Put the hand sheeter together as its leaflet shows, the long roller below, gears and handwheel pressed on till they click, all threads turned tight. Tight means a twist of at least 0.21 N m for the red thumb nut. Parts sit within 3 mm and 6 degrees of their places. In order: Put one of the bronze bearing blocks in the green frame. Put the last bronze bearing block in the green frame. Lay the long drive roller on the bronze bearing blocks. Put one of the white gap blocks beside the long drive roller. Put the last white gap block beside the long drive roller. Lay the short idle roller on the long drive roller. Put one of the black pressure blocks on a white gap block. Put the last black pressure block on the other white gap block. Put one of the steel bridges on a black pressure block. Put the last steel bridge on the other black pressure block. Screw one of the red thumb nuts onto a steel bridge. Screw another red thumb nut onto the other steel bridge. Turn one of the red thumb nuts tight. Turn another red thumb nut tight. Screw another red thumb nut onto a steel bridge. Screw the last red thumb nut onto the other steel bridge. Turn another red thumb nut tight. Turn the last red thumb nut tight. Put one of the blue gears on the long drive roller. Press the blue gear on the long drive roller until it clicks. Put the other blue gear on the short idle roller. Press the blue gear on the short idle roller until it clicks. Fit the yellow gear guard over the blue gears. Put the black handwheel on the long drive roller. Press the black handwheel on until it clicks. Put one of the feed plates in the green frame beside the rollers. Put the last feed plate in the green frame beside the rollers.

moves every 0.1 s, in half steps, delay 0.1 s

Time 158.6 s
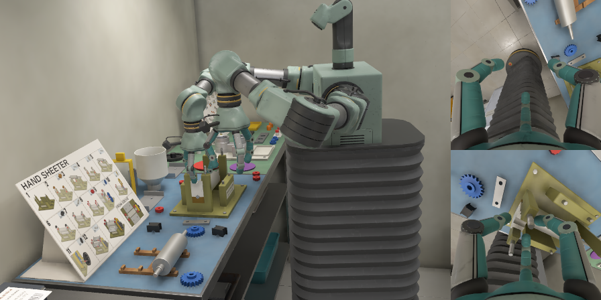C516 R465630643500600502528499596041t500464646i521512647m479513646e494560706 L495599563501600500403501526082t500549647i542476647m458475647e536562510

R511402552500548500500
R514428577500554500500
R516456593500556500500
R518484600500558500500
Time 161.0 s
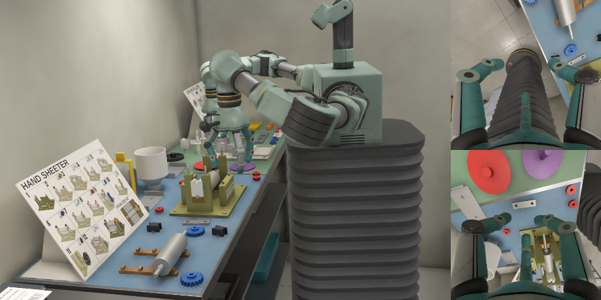C516 R480624736500600500548500412041t500464646i521512647m479513646e537565778 L495598563501600500403501526082t500549647i542476647m458475647e536562510

R518516600500558500500
R519522603500556500500
R519528603502552501500
R517540596502546501500
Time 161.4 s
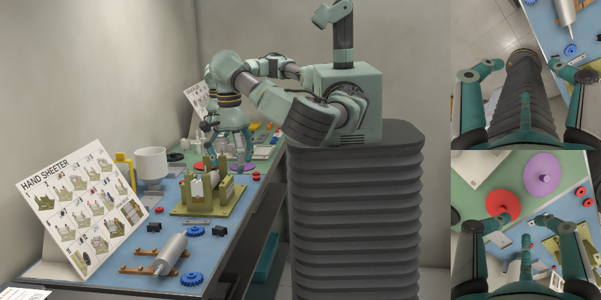C516 R483628755501600500512500401041t500464646i521512647m479513646e547569784 L495598563501600500403501526082t500549647i542476647m458475647e536562510

R514548581502540501500
R510550554500526500500
R507544526500514500500
R503528508
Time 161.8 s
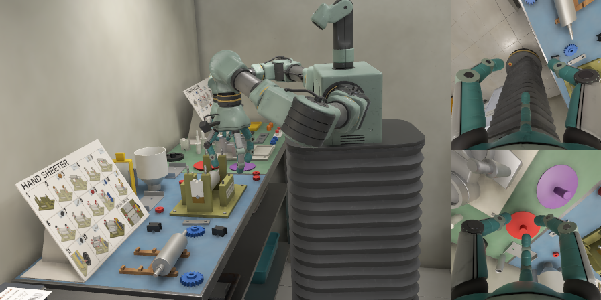C516 R486637770501600500485500401041t500464646i521512647m479513646e554573786 L495598563501600500403501526082t500549647i542476647m458475647e536562510

R504512502502502501500
hold
hold
hold
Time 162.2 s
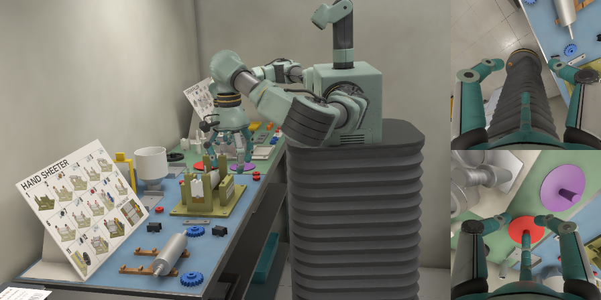C516 R486641771500600500483500401041t500464646i521512647m479513646e554575787 L495598563501600500403501526082t500549647i542476647m458475647e536562510

hold
hold
R499496497
R500496496
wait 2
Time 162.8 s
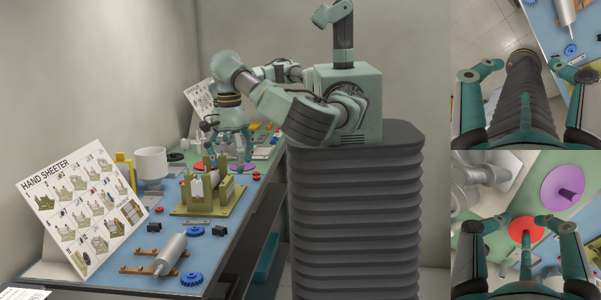C516 R486640771500600500483500401041t500464646i521512647m479513646e554574786 L495598563501600500403501526082t500549647i542476647m458475647e536562510

hold
hold
B498496503
B494490509
R504498502 B490483516
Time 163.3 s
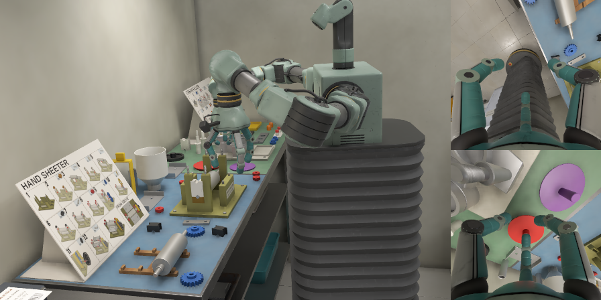C516 R485640771501600501483501401041t500464646i521512647m479513646e554574787 L496599563501600500403501525082t500549647i542476647m458475647e536562511

B486475522
B482468528
B479462534
B476456539
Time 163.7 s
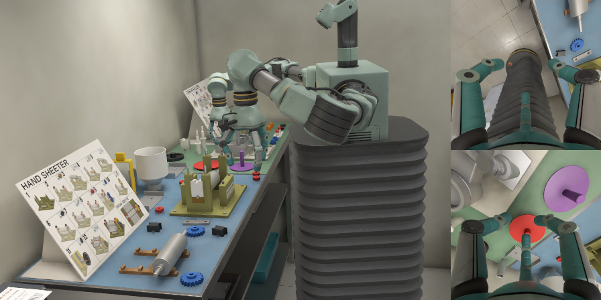C516 R484640773500600501490501401041t500464646i521512647m479513646e552574794 L508599567501600500402501519082t500549647i542476647m458475647e552562517

B474451544
B472447548
B470443550
B468440552
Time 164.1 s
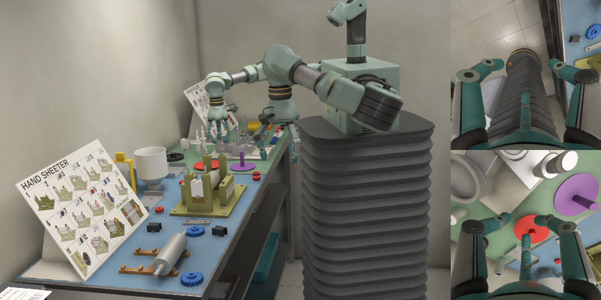C516 R481640779500600501503501400041t500464646i521512647m479513646e545574808 L531599577501600500400501506082t500549647i542476647m458475647e581562533

B468438555
B467437556
B467437555
B468439554
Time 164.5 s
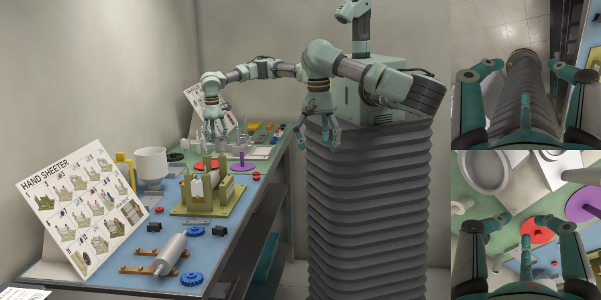C516 R476640786500600501519501402041t500464646i521512647m479513646e534574824 L558598595501600500401501490082t500549647i542476647m458475647e615562560

B469441553
B470443551
B471446548
B474451544
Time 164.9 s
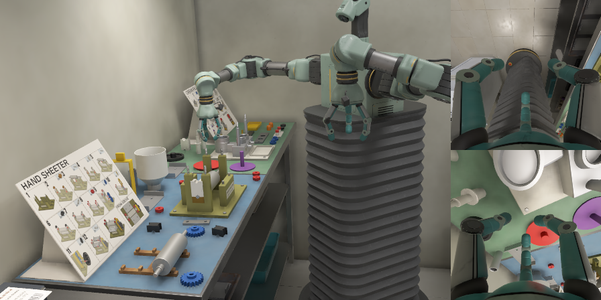C516 R469640791500600500535500406041t500464646i521512647m479513646e521575838 L581598616501600500403501474082t500549647i542476647m458475647e643562590

B476456539
B479462534
B483468528
L504500495 B486475522
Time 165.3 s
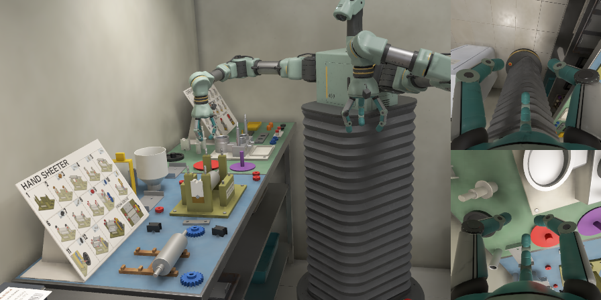C516 R464641795500600500546500411041t500464646i521512647m479513646e509575847 L597598634501600500407501462082t500549647i542476647m458475647e661562616

B490482516
B494490510
hold
hold
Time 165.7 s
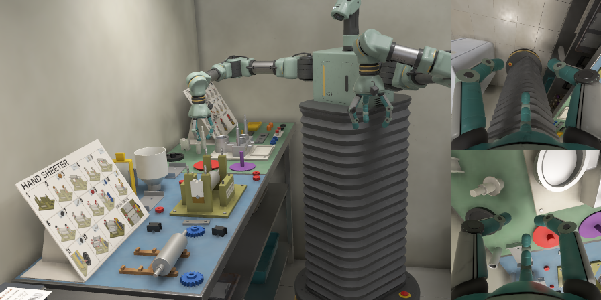C516 R462641796500600500550500414041t500464646i521512647m479513646e504574851 L602598643501600500409501458082t500549647i542476647m458475647e667562627

hold
hold
hold
hold
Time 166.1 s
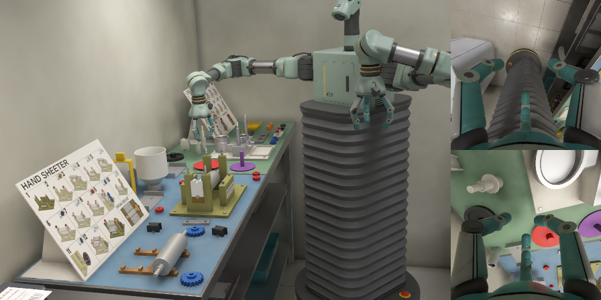C516 R462640795500600501550501414041t500464646i521512647m479513646e504574851 L603599641501600501409501458082t500549647i542476647m458475647e668562627

hold
hold
hold
R497474507500506500500
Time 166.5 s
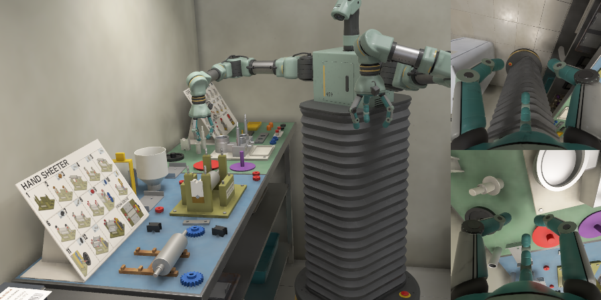C516 R462640795500600500550500414041t500464646i521512647m479513646e504574851 L603598642501600500409501458082t500549647i542476647m458475647e668562627

R492454520500512500500
R476444542499528502500
R463454565500542500500
R453468578500556500500
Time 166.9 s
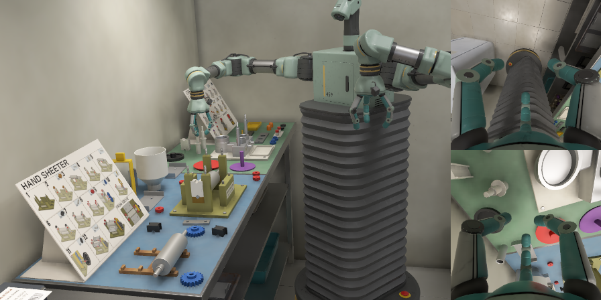C516 R460634799500600500543500410041t500464646i521512647m479513646e505573853 L603598642501600501409501458082t500549647i542476647m458475647e668562627

R449480583500564500500
R449490583500566500500
R449498583500566500500 L502498501
R451510584502566501500
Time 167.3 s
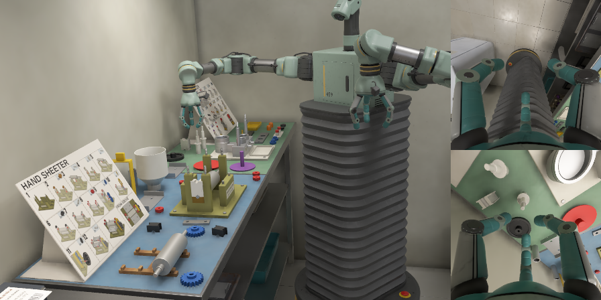C516 R450630813500600500506500400041t500464646i521512647m479513646e507572855 L603598642501600500409501458082t500549647i542476647m458475647e668562627

R452522580501564503500
R458544571501558503500
R466560557499548502500
R479566535502530501500
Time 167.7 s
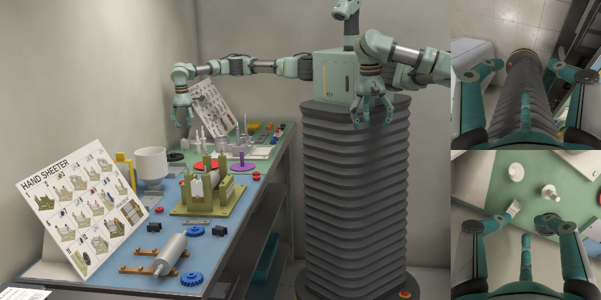C516 R441634828500600500465500406041t500464646i521512647m479513646e507574855 L603598642501600500409501458082t500549647i542476647m458475647e668562627

R491556516
R500532504
R502512501499500502500
hold
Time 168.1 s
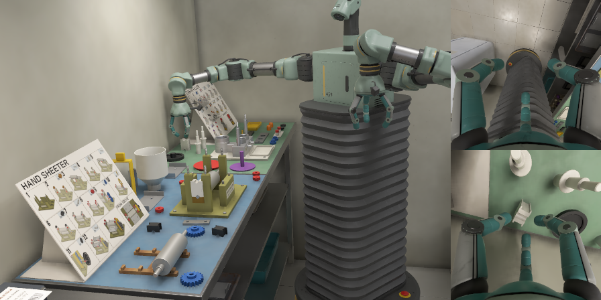C516 R438646833501600500453501412041t500464646i521512647m479513646e505578853 L602598642501600500409501458082t500549647i542476647m458475647e668562627

hold
hold
R504510500
R504522500
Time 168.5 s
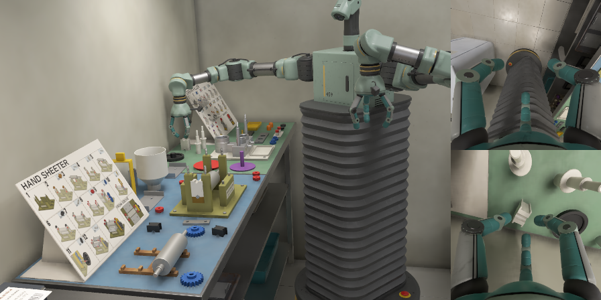C516 R438646833500600500453500412041t500464646i521512647m479513646e505579853 L603598642501600500409501458082t500549647i542476647m458475647e668562627

R504534500500498500500
R504536500
R504532500
R502522501
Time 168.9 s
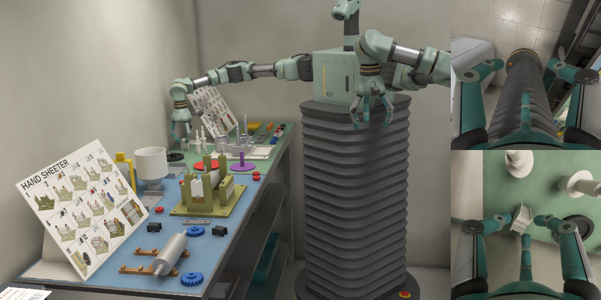C516 R438653833500600500454500411041t500464646i521512647m479513646e505581852 L603598642501600500409501458082t500549647i542476647m458475647e668562627

R502510501
hold
hold
hold
hold
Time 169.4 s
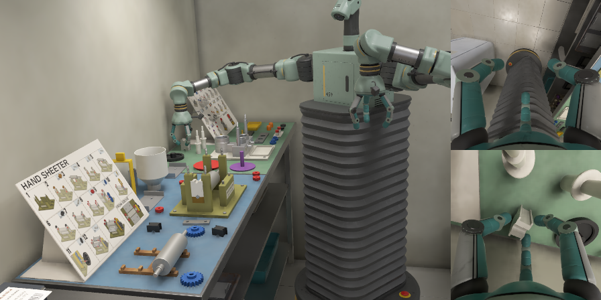C516 R438655833500600500454500411041t500464646i521512647m479513646e505582852 L603598642501600500409501458082t500549647i542476647m458475647e668562627

Rt500509501i492496500m508495501
Rt500513501i490495500m509494501
Rt500511500m508495500
Rt500507499i495497499
Rt500510498i494495498m506495498
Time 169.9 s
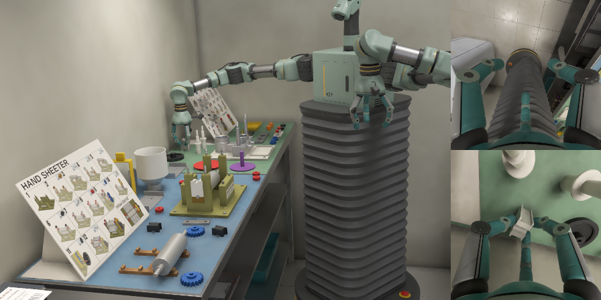C516 R438655833500600500454500411025t500473648i514509648m485509648e505582852 L603598642501600500409501458082t500549647i542476647m458475647e668562627

Rt500514496i493493497m508493496
Rt500516495i492490496m510491495
Rt500518493i491488494m511489493
Rt500519491i490486492m512486491
Rt500521489i490485491m512484490
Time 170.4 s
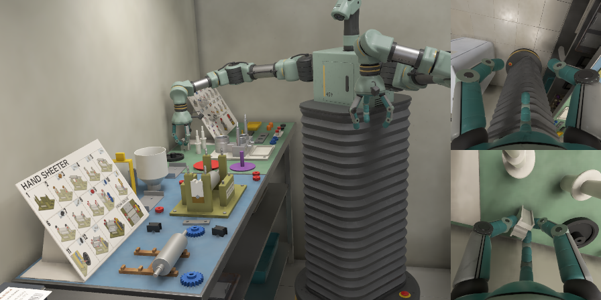C516 R438655833500600500454500411021t500475648i513509648m488509648e505582852 L603598642501600500409501458082t500549647i542476647m458475647e668562627

hold
hold
Rt500503499i500498499m500497499
R503492499t500505499i499496499m500496500
R503470499t500508498i498495498m500494499
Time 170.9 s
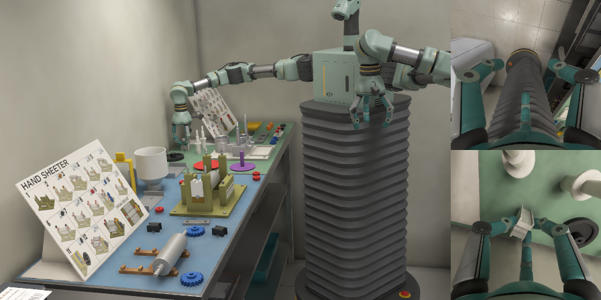C516 R438655833500600500454500411021t500474647i512509647m488509647e505582852 L603598642501600500409501458082t500549647i542476647m458475647e668562627

R503444499t500512497i497493498m501492499
R506410496502496501500t500515495i496491497m502490497
R512388487500492500500t500518494i495489497m504489496
R524380469500486500500
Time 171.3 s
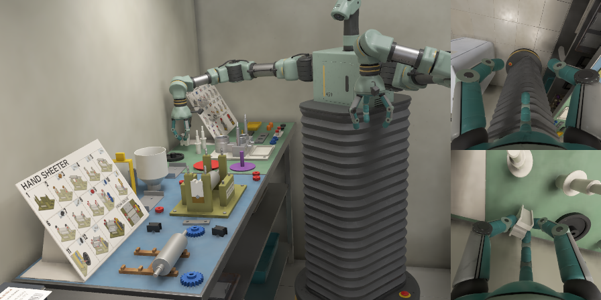C516 R438647833500600500454500411022t500474648i512509647m487508648e506579853 L603598642501600500409501458082t500549647i542476647m458475647e668562627

R536388448500482500500e503454503
R551412422503480499500
R563438403501478498500t500505497i499497498m503498498
R573464389501476498500t500508495i499495496m504496497
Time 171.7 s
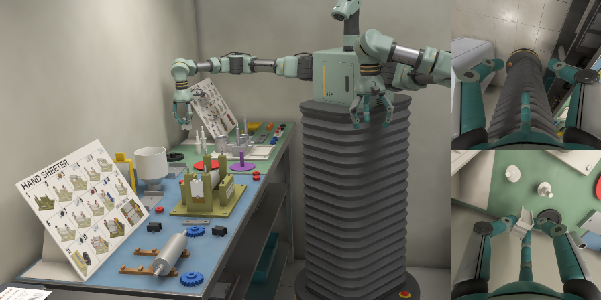C516 R444627824499600500464500407022t500474648i512509648m487508648e507571855 L603598642501600500409501458082t500549647i542476647m458475647e668562627

R575478386500474500500t500511493i500494496m505495496
R577488385500474500500t500514493i498492496m505493496
R576490386499472497500t500516493i497491496m505491496
R576490386499472497500t500519493i495489496m504488496
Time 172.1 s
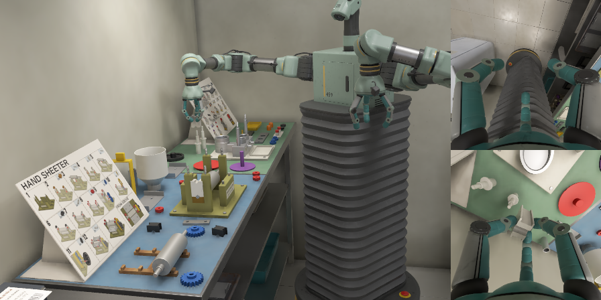C516 R457622803499600501479501402022t500475646i514509646m489510646e506569853 L603598642501600500409501458082t500549647i542476647m458475647e667562627

R575490384499472497500
R575490384501472498500
R575492386501472498500t500503500i498497500m499496500e467490428
R576492386498472499500t500505500i496496501m499494500e468486420
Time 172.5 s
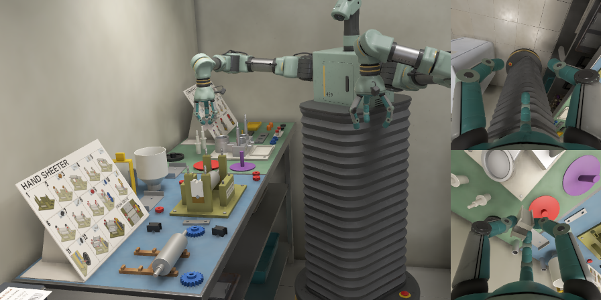C516 R471621781500600501497501400021t500475646i513509646m489510646e501569844 L603598642501600500409501458082t500549647i542476647m458475647e667562627

R576490386498472499500t500507500i495494501m499491500e469488412
R576490386498474499500t500512498i494492499m500489499
R575490386500476500500t500516495i494490497m503489497
R575494386500478500500t500519492i496489495m505490496
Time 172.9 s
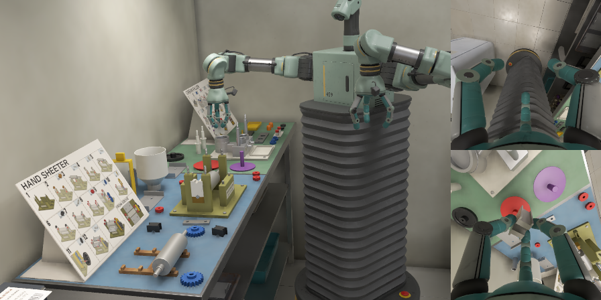C516 R484619760500600501515501401022t500473649i511508649m486507648e495566828 L603598642501600500409501458082t500549647i542476647m458475647e668562627

R574500388499480497500
R568514396499482497500
R560528412498486499500t500505497i502498498m503500498
R540540443t500507495i504497497m505500496
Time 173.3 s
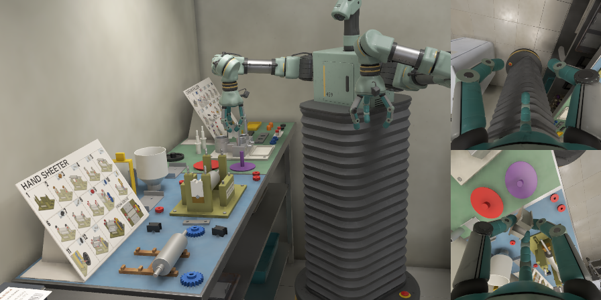C516 R498620738501600502528502404021t500474649i510509648m486507648e492567808 L603599642501600501409501458082t500549647i542476647m458475647e668562627

R522542472498496499500t500511494i506496498m505499496
R507528492t500513493i504493497m505496495
R502512501t500515493i500491497m503491496
Rt500516494i496489497m501486497
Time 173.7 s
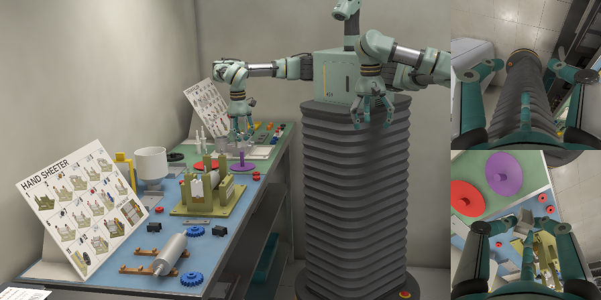C516 R503627730501600502532501405023t500476646i516509646m491512645e491571799 L603599642501600501409501458082t500549647i542476647m458475647e668562627

hold
hold
hold
hold
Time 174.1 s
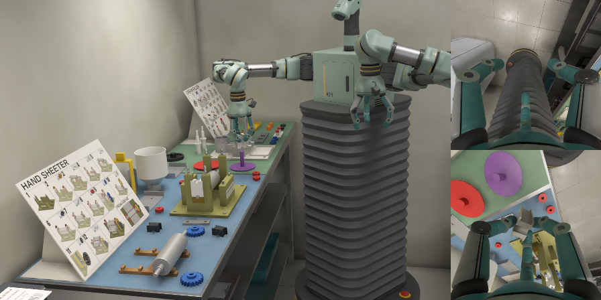C516 R503628730501600501532501405021t500475646i515508646m490510646e491572799 L603598642501600501409501458082t500549647i542476647m458475647e668562627

R500498506
hold
R500498506
hold
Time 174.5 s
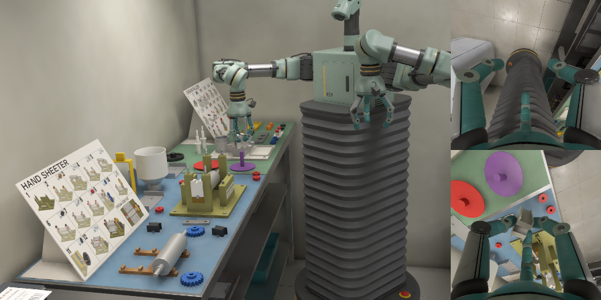C516 R503628730501600501532501405021t500474647i515508646m490509646e491572799 L603599642501600501409501458082t500549647i542476647m458475647e668562627

hold
hold
B501502498
B503507491
B507515482
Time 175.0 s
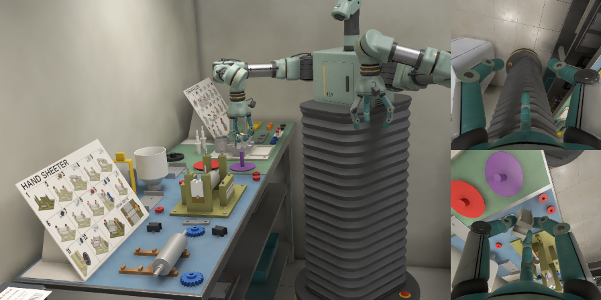C516 R503628731501600501532501405021t500474647i515508646m490509646e491572800 L603598642501600500409501458082t500549647i542476647m458475647e667562627

B512523473
B516531464
B519538455
B522544447
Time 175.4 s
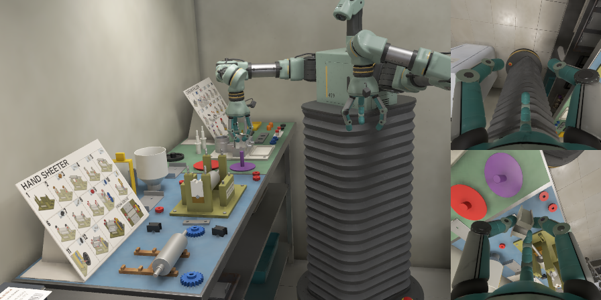C516 R502628730501600501524501403021t500474647i515508646m490509646e496572799 L594598634501600500406501465082t500549647i542476647m458475647e658562614

B526548441
B528553436
B530557431
B532559427
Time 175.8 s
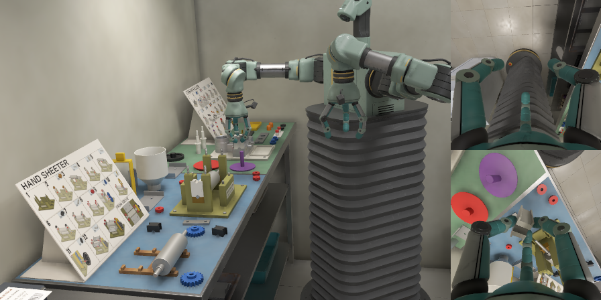C516 R500628728501600501507501400021t500474647i515508646m490509646e506572797 L575598617501600500402501482082t500549647i542476647m458475647e633562586

B534560425
B534561425
B534561426
B533560427
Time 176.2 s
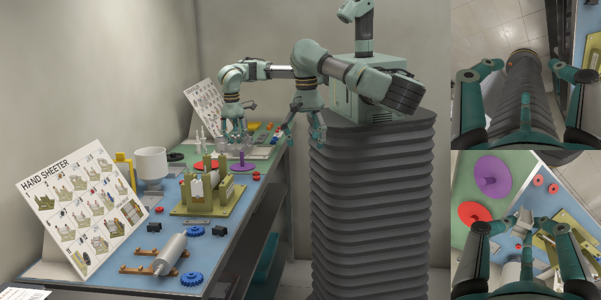C516 R497628726501600501485501401021t500474647i515508646m490509646e518572793 L545599601501600500400501504082t500549647i542476647m458475647e595562559

B531558430
B528554434
B526549440
B523544446
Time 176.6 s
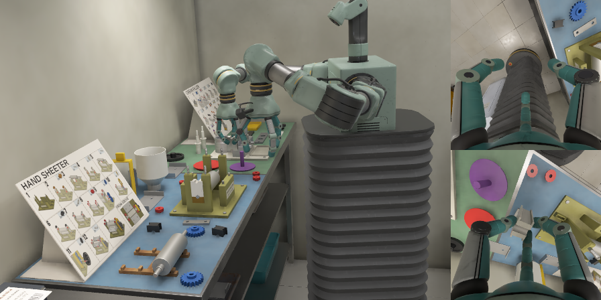C516 R493628725501600501464501407021t500474647i515508646m490509646e529572786 L514599593501600500403501525082t500549647i542476647m458475647e554562541

B520539454
B516532462
B513525470
B509517479
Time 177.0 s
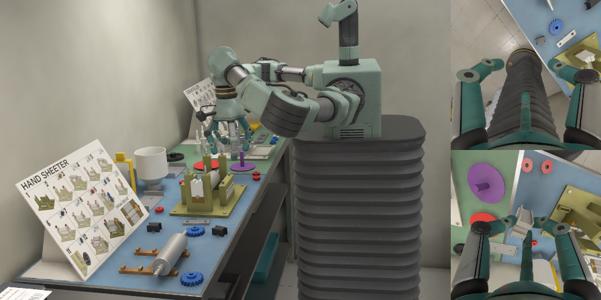C516 R491628725502600500451501413021t500474647i515508646m490509646e535572780 L492599591501600500408501539082t500549647i542476647m458475647e525562534

B504509489
hold
hold
hold
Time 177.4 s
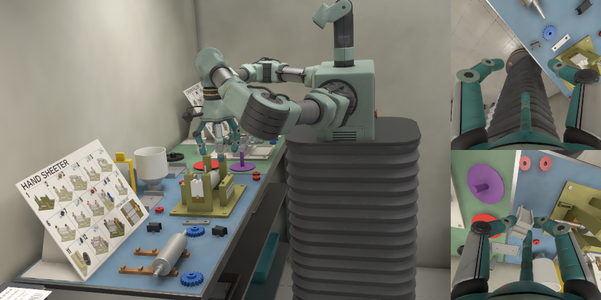C516 R490628725502600500448501415021t500474647i515508646m490509646e537572779 L486599591501600500410501543082t500549647i542476647m458475647e516562533

hold
hold
hold
hold
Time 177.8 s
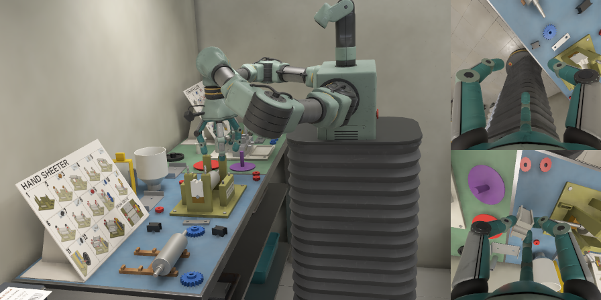C516 R491628725501600500448501415021t500474647i515508646m490509646e536572778 L486598592501600500409501543082t500549647i542476647m458475647e517562532

hold
hold
R498486484500498500500 L491512490t500505500i505497500m495498500
R489472463500494500500 L476530475500498500500
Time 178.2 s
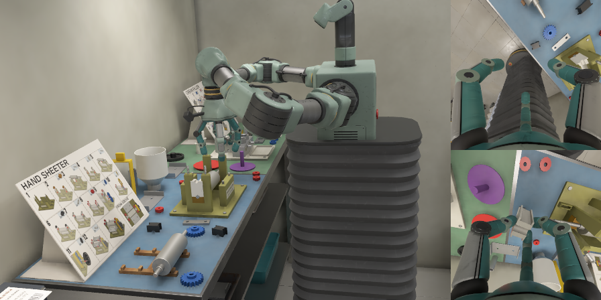C516 R491628725501600500448501415021t500474647i515508646m490509646e536572778 L486598591501600500409501543082t500549647i542476647m458475647e517562532

R480456438500488500500 L457550457500494500500i504498500m496498500
R474444420500484500500 L445564443500490500500
R471436406500480500500 L438574436499488502500
R469432401500478500500 L437578433499488502500
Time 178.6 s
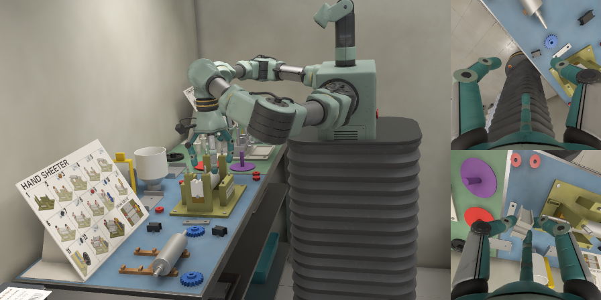C516 R487621716502600500453501412021t500474647i515508646m490509646e529567771 L479607585501600500408501540091t500554647i547473647m454473647e519566530

R469438397499476502500 L435578432499486502500
R468450398499476502500 L435578432499486502500
R473488411498480499500 L434580434499486502500
R479524429498486499500 L436580435498486504500
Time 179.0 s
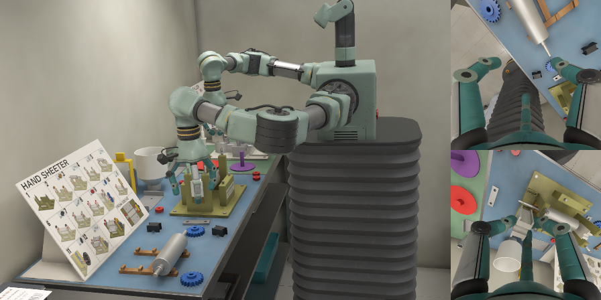C516 R481610696501600501467501406021t500474647i515508646m490509646e519559754 L466622572501600500405501531091t500554647i547473647m454473647e521571529

R489546459 L442578442498488504500
R496544483499496502500 L451572452498492504500
R501526498 L467560469501494503500
R504510502 L482546482
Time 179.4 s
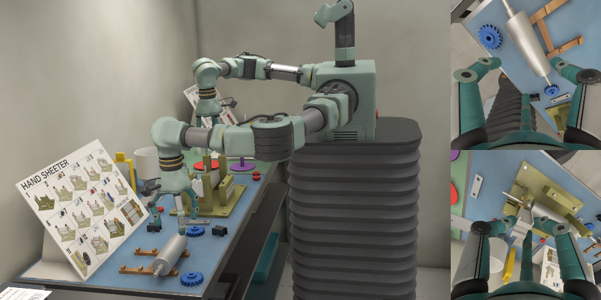C516 R477616686502600500473501404021t500474647i515508646m490509646e514563746 L455638560501600500403501524091t500554647i547473647m454473647e518575530

L494524493
L499508497499500502500
hold
hold
